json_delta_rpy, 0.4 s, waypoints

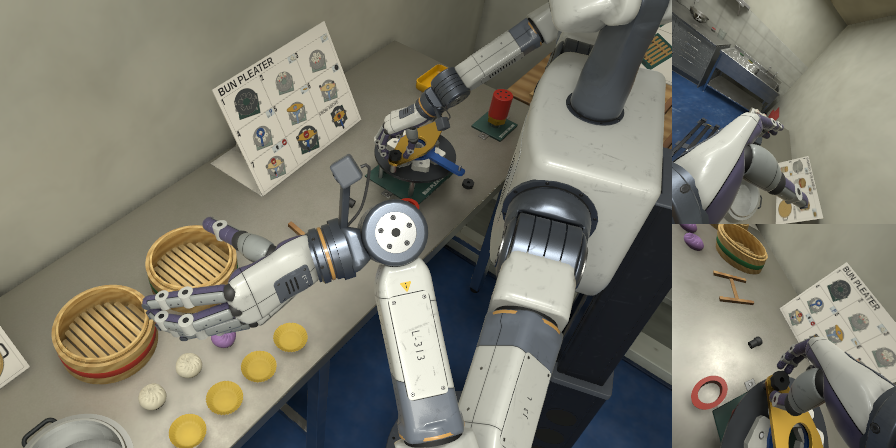R 400 -384 135, -1 0 -100, 96 29 -1, 34, tips 15 22 125, 24 71 126, 7 71 125, -10 40 64, -21 40 59. L 438 474 667, 98 -4 -22, -3 -100 4, 96, tips 15 12 123, 21 -106 124, 4 -106 125, -13 -107 122, -28 -104 102. Base. Camera 158 839 1220, 20 -64 -74, -94 -35 4

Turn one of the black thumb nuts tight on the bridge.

{"right": {"position": {"x": 1.2, "y": -0.1, "z": -0.3}, "rotation": {"roll": 0.0, "pitch": -0.4, "yaw": 17.4}, "thumb": {"thumb_x": -0.1, "thumb_y": 0.1, "thumb_z": 0.0}, "index": {"index_x": 0.0, "index_y": 0.1, "index_z": 0.0}, "middle": {"middle_x": 0.0, "middle_y": -0.1, "middle_z": 0.0}, "ring": {"ring_x": 0.0, "ring_y": 0.0, "ring_z": 0.8}, "little": {"little_x": 0.5, "little_y": -0.4, "little_z": 0.8}}, "left": {"position": {"x": -0.1, "y": 0.0, "z": -0.1}}, "base": {"forward": -0.1, "left": -0.1, "turn_left": 0.0}}
